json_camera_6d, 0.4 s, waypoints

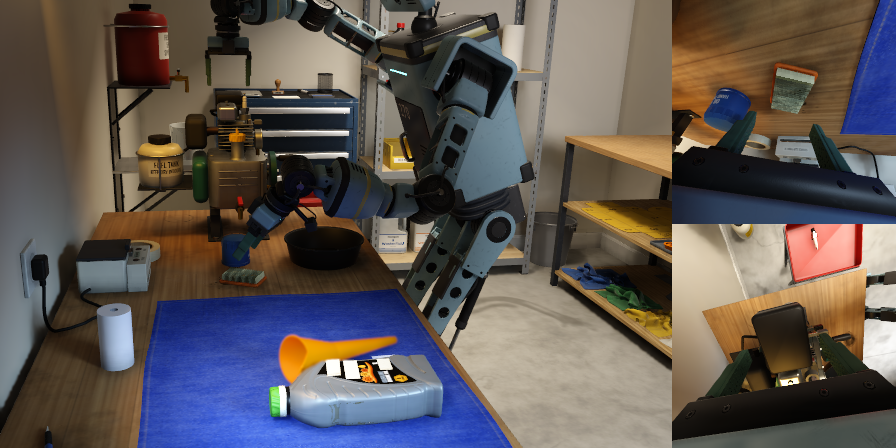R -300 -399 1959, -3 96 28, 98 -2 18, 95. L -196 53 1540, -56 73 38, -28 27 -92, 75. Base. Camera 1353, 2 -96 -29
{"right": {"position": [-0.300, -0.399, 1.959], "rotation": [-0.179, -0.281, 0.943, 0.983, -0.024, 0.180], "gripper": 0.095}, "left": {"position": [-0.196, 0.053, 1.540], "rotation": [0.779, 0.625, -0.049, -0.275, 0.271, -0.922], "gripper": 0.075}, "base": [0.000, 0.000, 0.000]}

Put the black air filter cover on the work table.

{"right": {"position": [-0.300, -0.384, 1.960], "rotation": [-0.177, -0.282, 0.943, 0.984, -0.024, 0.178], "gripper": 0.095}, "left": {"position": [-0.196, 0.053, 1.540], "rotation": [0.779, 0.625, -0.049, -0.275, 0.271, -0.922], "gripper": 0.075}, "base": [0.000, 0.000, 0.000]}
